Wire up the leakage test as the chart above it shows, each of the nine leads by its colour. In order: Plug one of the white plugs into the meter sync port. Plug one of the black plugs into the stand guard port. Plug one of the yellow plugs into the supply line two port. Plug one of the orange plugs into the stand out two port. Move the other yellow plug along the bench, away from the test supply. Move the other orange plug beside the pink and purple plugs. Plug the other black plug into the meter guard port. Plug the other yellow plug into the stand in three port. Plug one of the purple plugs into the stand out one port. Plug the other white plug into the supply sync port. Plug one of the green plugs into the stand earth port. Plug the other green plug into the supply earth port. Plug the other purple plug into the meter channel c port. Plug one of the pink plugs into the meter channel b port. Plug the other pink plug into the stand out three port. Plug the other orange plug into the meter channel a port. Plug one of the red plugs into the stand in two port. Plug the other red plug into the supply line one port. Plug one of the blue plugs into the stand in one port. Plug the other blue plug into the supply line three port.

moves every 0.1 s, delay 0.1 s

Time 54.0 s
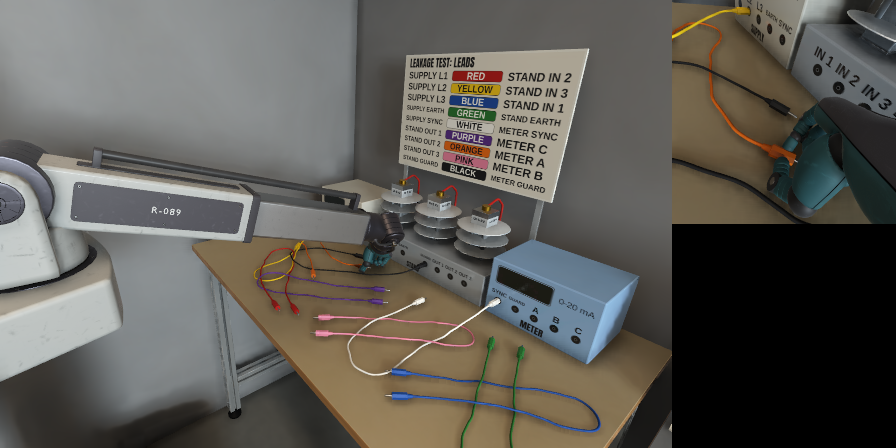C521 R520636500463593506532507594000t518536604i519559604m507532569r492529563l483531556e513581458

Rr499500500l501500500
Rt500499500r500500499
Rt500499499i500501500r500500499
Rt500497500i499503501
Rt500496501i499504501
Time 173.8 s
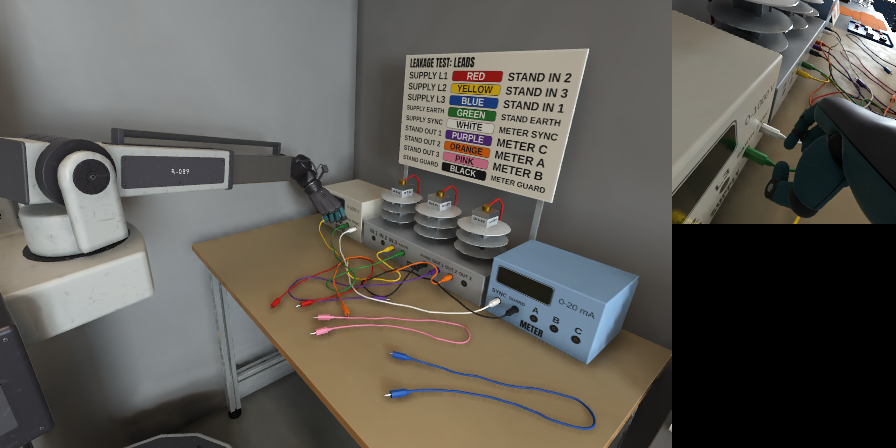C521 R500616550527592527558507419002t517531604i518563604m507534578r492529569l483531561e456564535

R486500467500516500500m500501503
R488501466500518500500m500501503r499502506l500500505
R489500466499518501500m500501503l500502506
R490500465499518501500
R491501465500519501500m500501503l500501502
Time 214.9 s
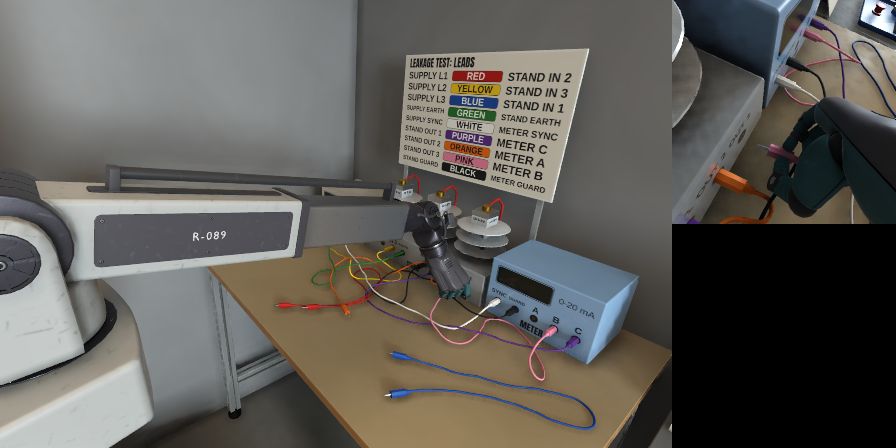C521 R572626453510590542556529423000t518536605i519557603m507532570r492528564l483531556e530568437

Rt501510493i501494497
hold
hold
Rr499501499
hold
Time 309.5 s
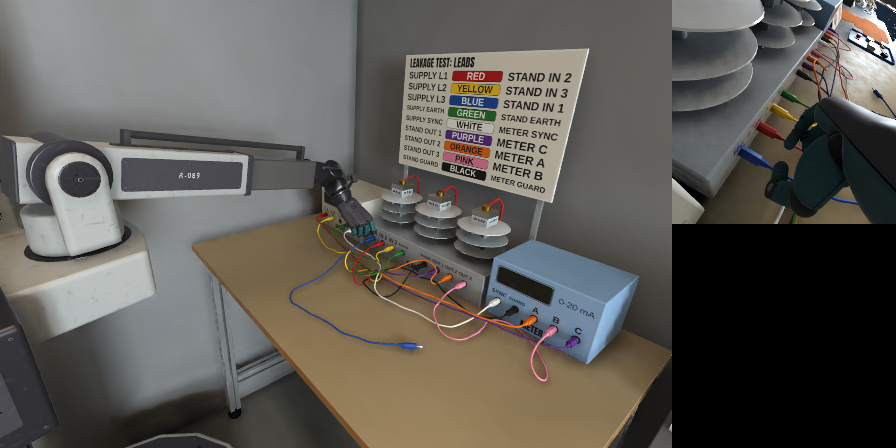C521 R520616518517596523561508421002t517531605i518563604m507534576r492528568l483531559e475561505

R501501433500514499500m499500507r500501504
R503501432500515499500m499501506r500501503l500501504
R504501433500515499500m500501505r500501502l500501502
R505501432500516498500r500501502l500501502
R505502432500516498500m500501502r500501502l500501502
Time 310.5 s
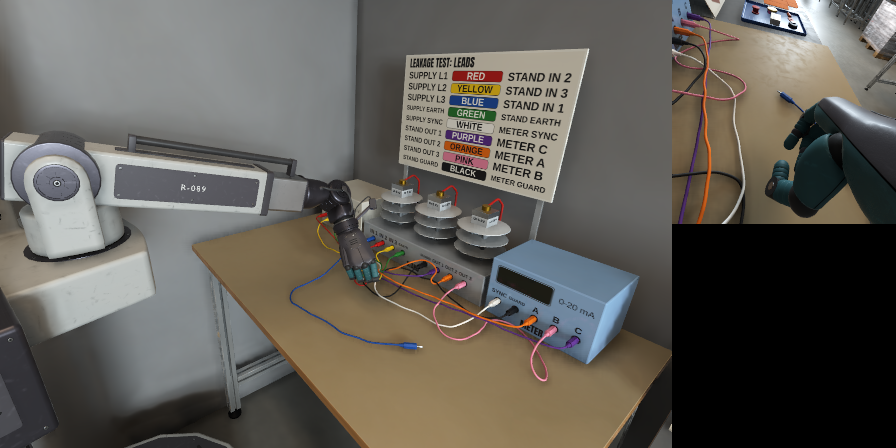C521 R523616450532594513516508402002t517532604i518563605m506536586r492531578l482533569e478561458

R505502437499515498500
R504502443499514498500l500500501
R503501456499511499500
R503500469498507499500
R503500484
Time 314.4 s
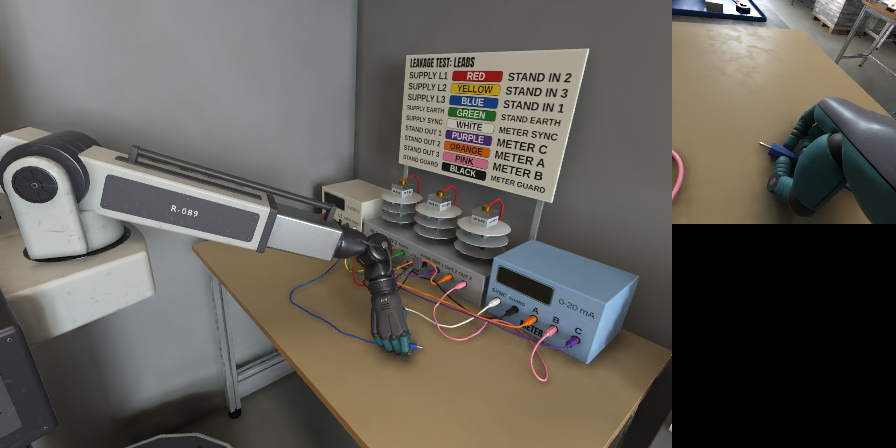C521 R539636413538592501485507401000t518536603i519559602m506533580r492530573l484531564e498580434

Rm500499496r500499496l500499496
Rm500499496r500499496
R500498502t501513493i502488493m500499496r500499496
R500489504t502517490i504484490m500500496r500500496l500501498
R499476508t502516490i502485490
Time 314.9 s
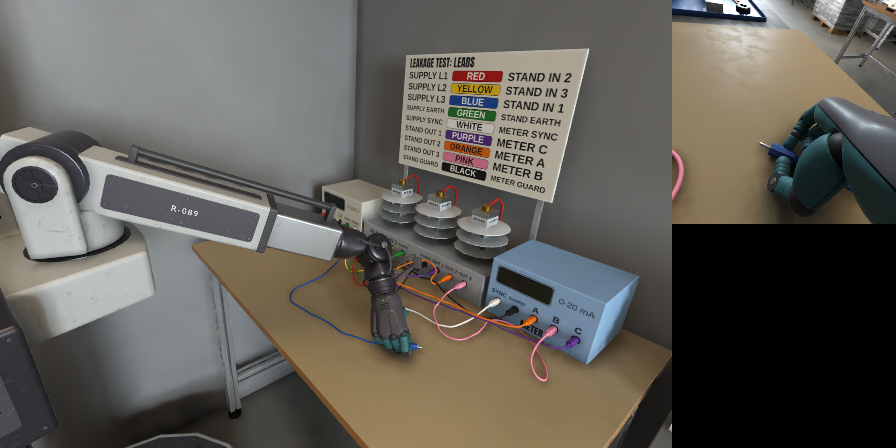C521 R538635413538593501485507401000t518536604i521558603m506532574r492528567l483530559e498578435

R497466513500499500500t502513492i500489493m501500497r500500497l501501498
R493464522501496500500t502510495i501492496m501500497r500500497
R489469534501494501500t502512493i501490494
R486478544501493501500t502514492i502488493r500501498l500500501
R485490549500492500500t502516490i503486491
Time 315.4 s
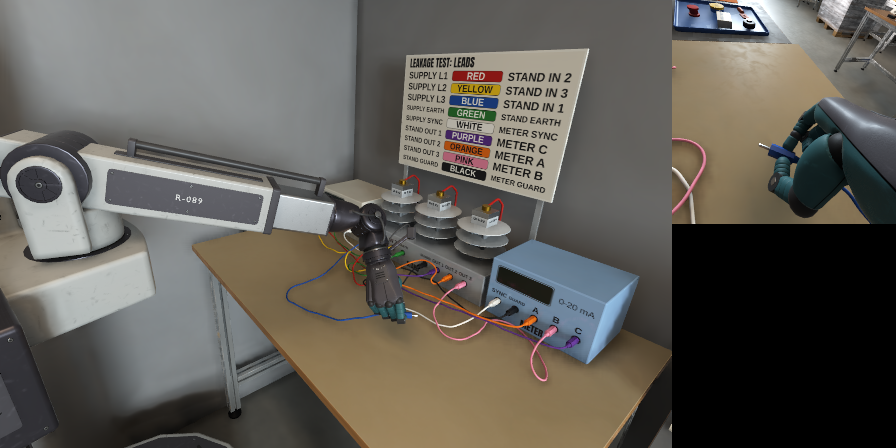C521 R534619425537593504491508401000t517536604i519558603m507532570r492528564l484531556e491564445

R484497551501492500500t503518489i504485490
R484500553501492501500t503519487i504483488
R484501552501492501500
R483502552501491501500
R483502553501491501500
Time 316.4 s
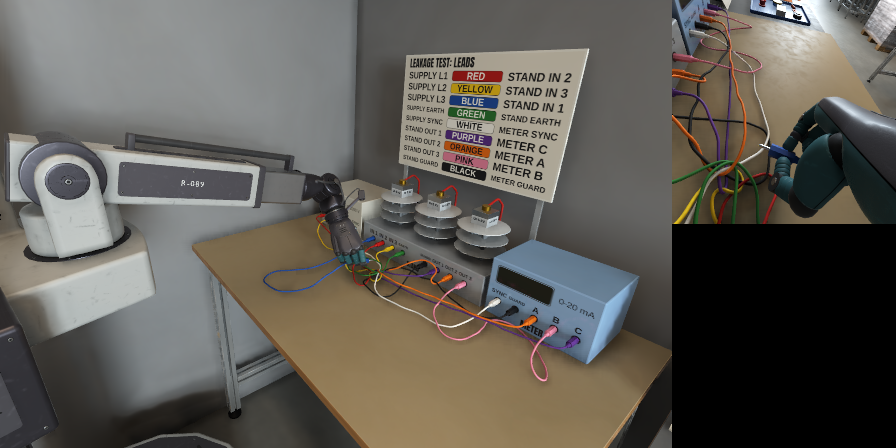C521 R516617481533593517521510403000t517536604i519558603m508532570r492529564l483531556e471563485

R484501552501492501500
R484501552501492501500
R484501552502491501500
R484501551502491501500
R483500551501492501500
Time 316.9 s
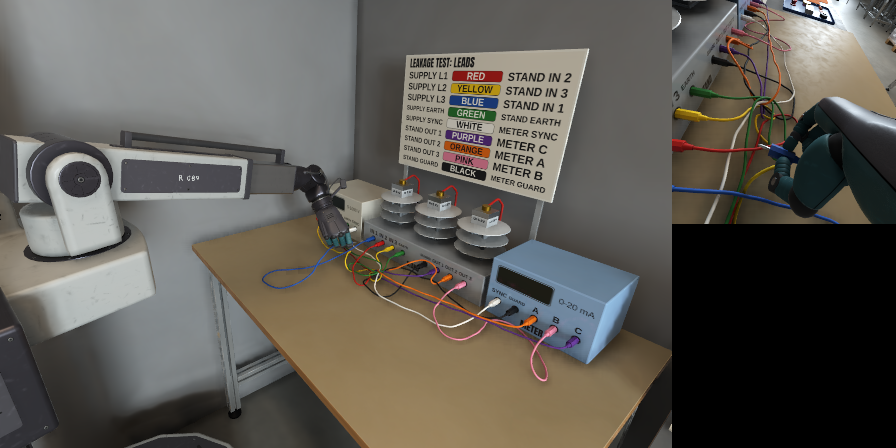C521 R506618509529593523535512407000t517536604i519558603m508532570r492529564l483531556e463563505

R483500552501492501500
R484501552501491501500
R484501551501491501500
R484501551501492501500
R485501551501492501500
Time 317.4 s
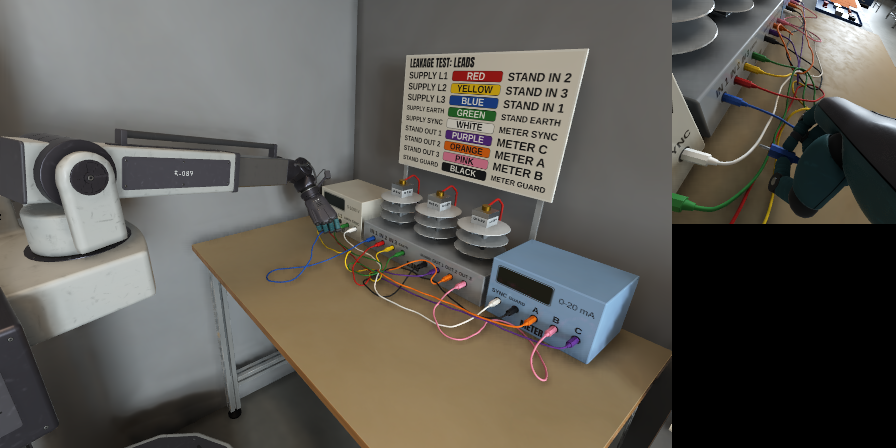C521 R496618537524593527549513414000t517536604i519558603m508532570r492529564l483531556e455564527

R489504549501492501500
R494509545501494501500
R501514536501496501500
R508516522
R509513511501499500500
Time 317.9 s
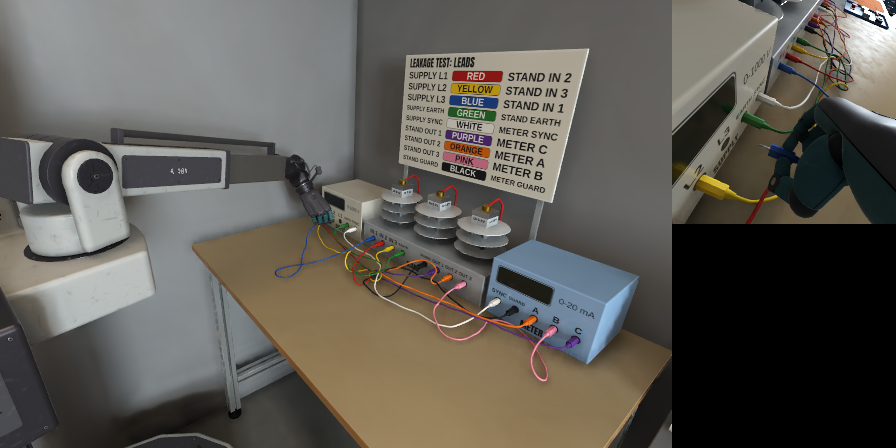C521 R492623560519594530557514419000t517536604i519558603m508532570r492529564l483531556e454568544

Rt503518488i503485490
R502501499t503514492i502489494l501500500
Rt502509495i501493496r499500498
hold
hold
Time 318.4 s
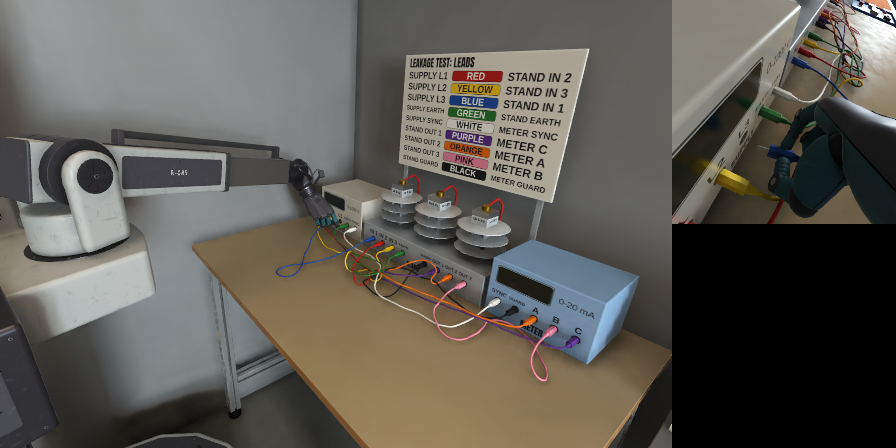C521 R494625562519593530558514420000t517536604i520558604m508532570r492529563l483531556e455570545

Rr500500499l500500501
R501500499
hold
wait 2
R501500500
R503502501502500498500
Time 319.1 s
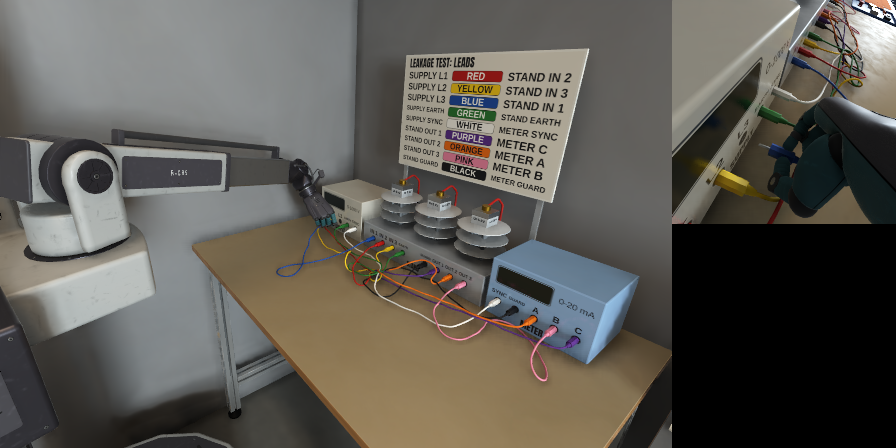C521 R494625561519593530558514420000t518536604i519559604m508532570r492529563l483531556e455570545

R504503502503500497500
R504502502503500497500
R505502502502501497500
R505501503
R505500503501500499500
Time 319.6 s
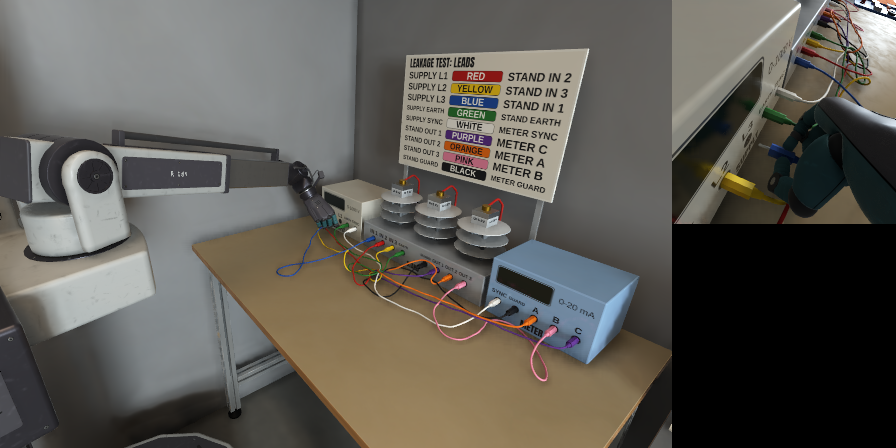C521 R496627563524591534558515420000t518536604i519559604m508532570r492529563l483531556e455572545

R505500503
R505500502
R505500502
R505500503
R506500503
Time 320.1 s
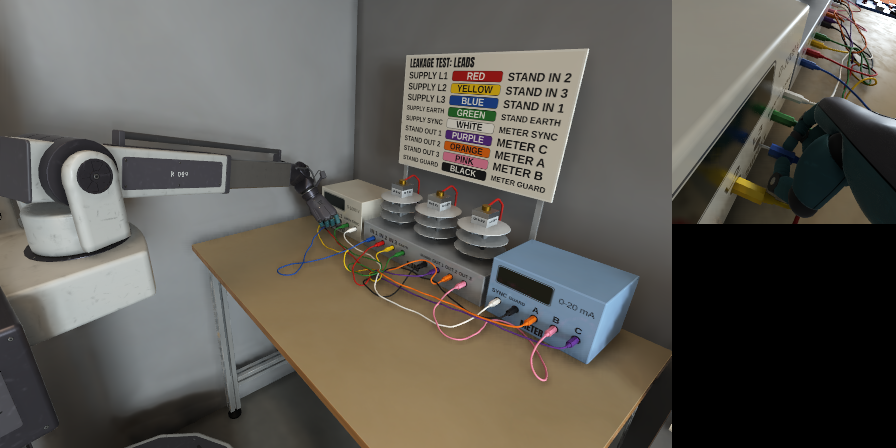C521 R498627565525591534558515420000t518536604i519559604m508532570r492529563l483531556e457572546

R506499503
R505499502t503511494i502490494
R504500502t503513493i502488493
Rt503515491i503487491
R502501501t503516490i502485489
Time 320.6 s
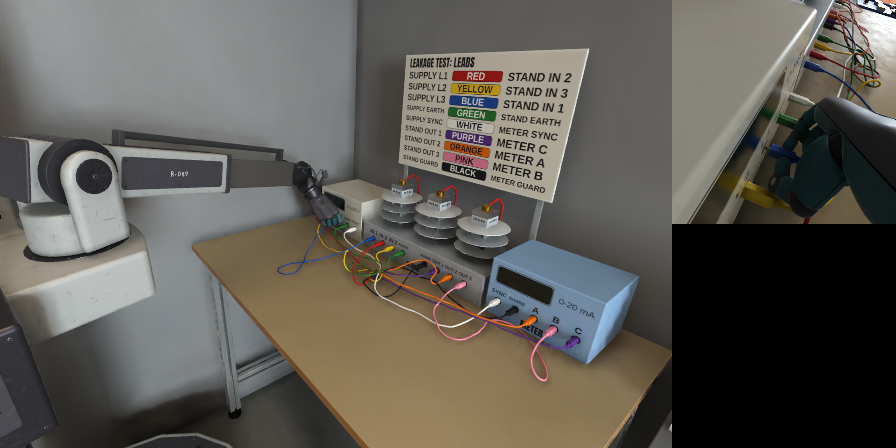C521 R500626565525591534558515420000t517537604i523558603m508532570r492529563l483531556e458572547

Rt504518488i500484488
R502501501500501500500t505521486i503482487
R504501503500502500500t505522485
R505501505500503500500
R506501506500504500500
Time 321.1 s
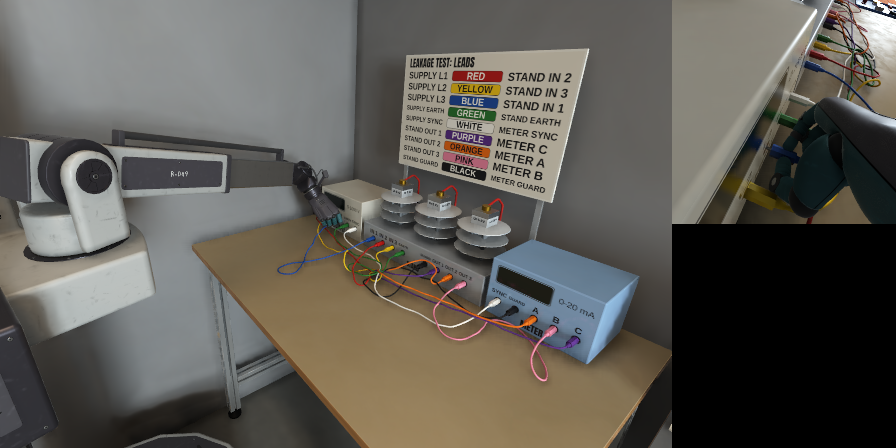C521 R500626566526591534556514419000t516537604i519558603m508532570r492529563l483531556e459572549

R507501507500504500500
R508502507500503501500
R507503507499502501500t505521485
R505502505
R504502503500499500500
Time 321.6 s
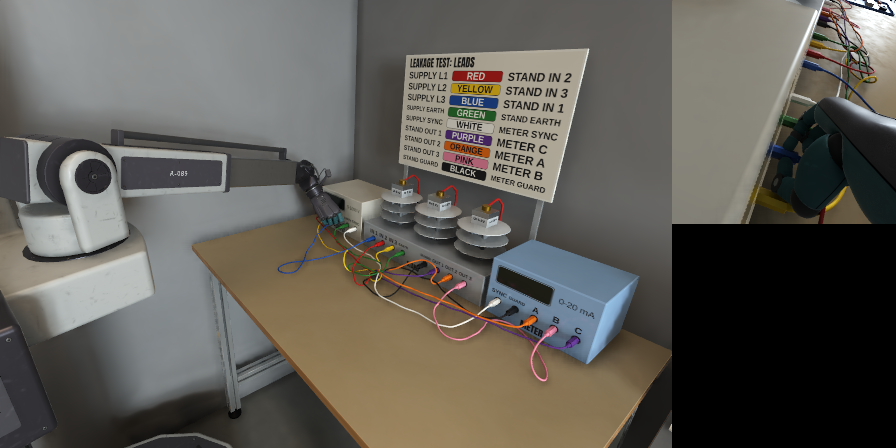C521 R502626567527591532551514416000t514538603i519558603m508532570r492529563l483531556e460572552

R501502501500496500500
R500502499499495500500
R499502498499496500500
R499501498500497501500
R499501499
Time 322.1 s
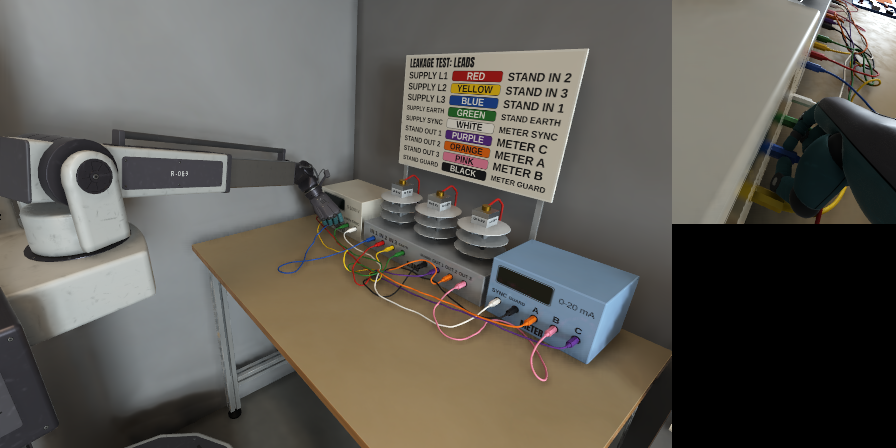C521 R501626567526590534556514419000t516537604i519558603m508532570r492529563l483531556e459572549

hold
R499501499500500500500
hold
R500501500t502512493i502490494
R500501500500501500500t499500500i499500500r500501500
R501501500t500499500i499500500r500501500
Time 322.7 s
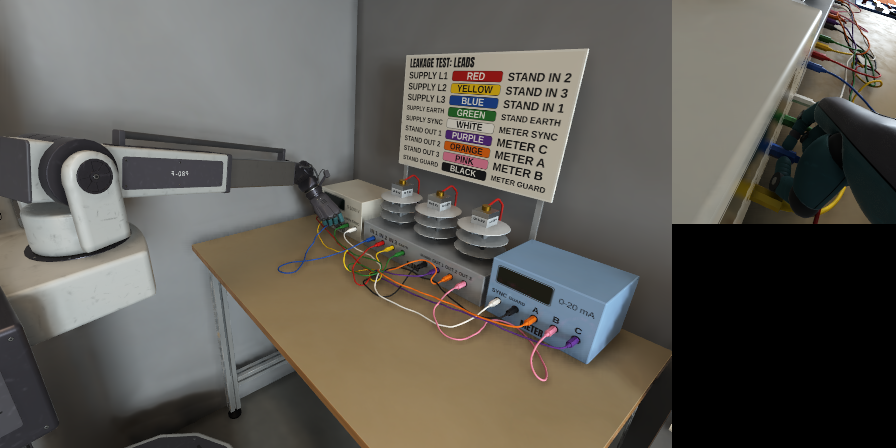C521 R501626567525591534556514419000t517537604i521559603m508532570r492529564l483531556e459572549

R501501501i499500500r500500499
Rt500499500i500500499r500499500
Rt501498500i500501500m500500501
R499497499t500494500i499504500m500500502r500500501l500500501
R497489498500499500500t500489500i498509502m499502508r500500505l500499505
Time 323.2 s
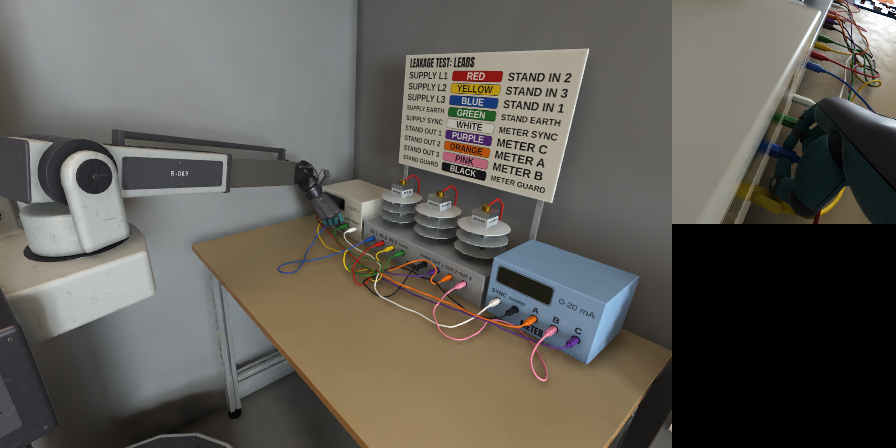C521 R501626567525591534556515419000t517535604i519562603m507532570r493528564l483531556e459572549

R493479495t499487500i498510502m499502511r499501509l500500509
R487471490t501493500i499506501m499502511r499501506l500501510
R481467485t501498500m500502507r499501504
R476467481t501501500m500501504r500501503l500501506
R473469479500500501500m500501503r500501503
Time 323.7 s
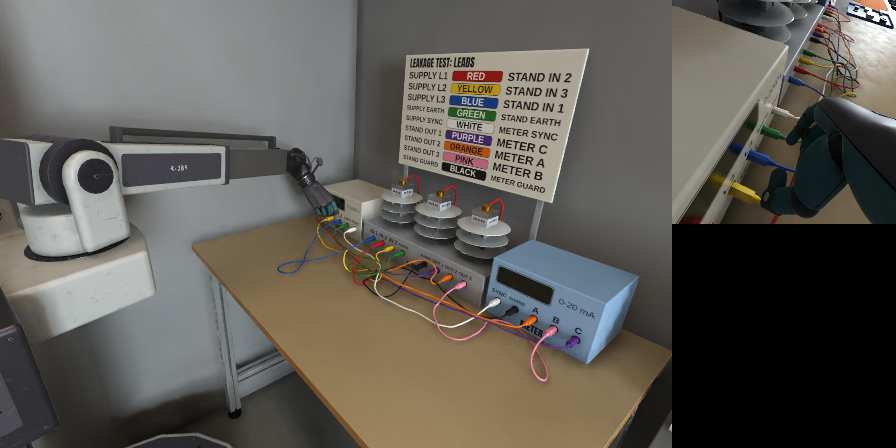C521 R492611561525591534557514419014t517524604i517571605m507535584r492530575l482531567e451558542

R471471479t500501500m500501503r500501503l500501502
R471471478l500501502
R471471478
R472472479
R474474480
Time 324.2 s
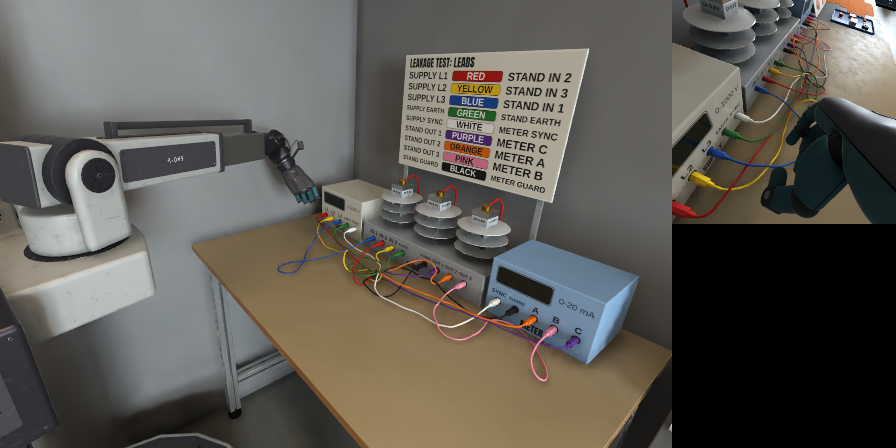C521 R476595549525591534557515419014t517525604i517571605m507536586r492531578l482532570e436544529

R479478484
R485484488
R491490492
hold
hold
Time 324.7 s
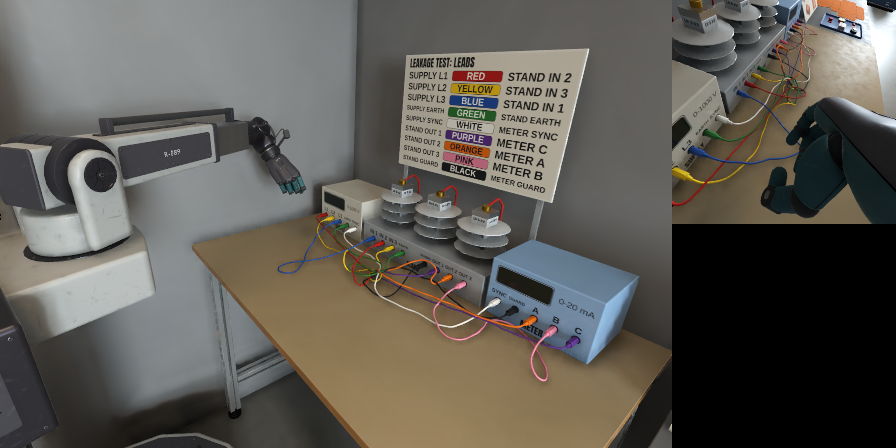C521 R469587543525591534557515419014t517525604i517571605m507536586r492531578l482532570e429538523

hold
hold
hold
hold
hold
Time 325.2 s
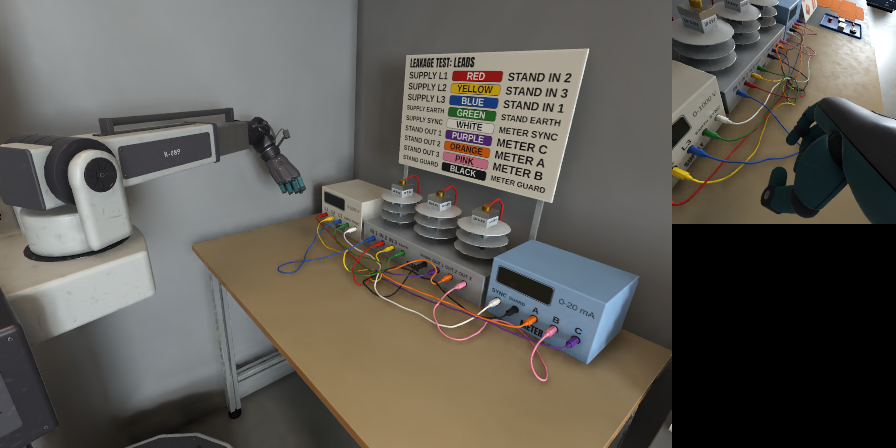C521 R469587543525591534557515419014t517525604i517571605m507536586r492531578l482532570e429538523

hold
hold
hold
hold
hold
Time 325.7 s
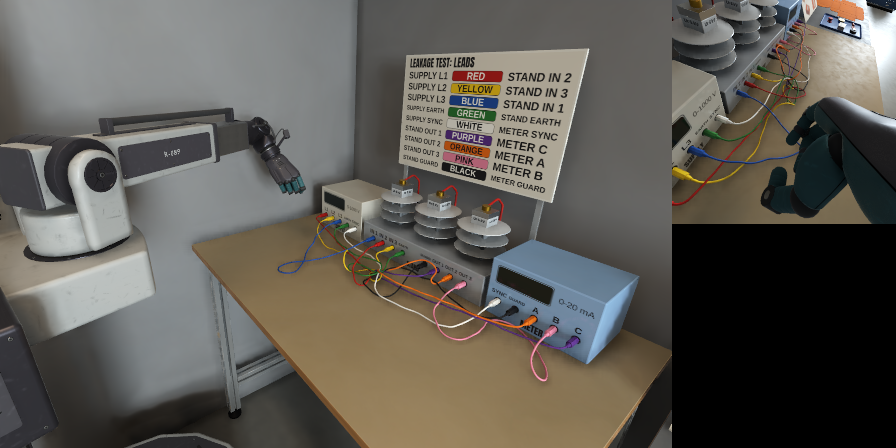C521 R469587543525591534557515419014t517525604i517571605m507536586r492531578l482532570e429538523

done
